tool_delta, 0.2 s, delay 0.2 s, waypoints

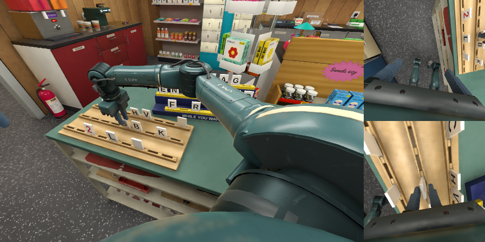R -250 398 460, 3 99 10, 33 -10 94, 22. L -363 165 149, 0 100 0, 73 0 68, 110. Base. Head -43 41. Camera 471, 0 66 75, 100 0 0

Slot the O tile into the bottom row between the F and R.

R500499508500500499478 L500500500 B500500500
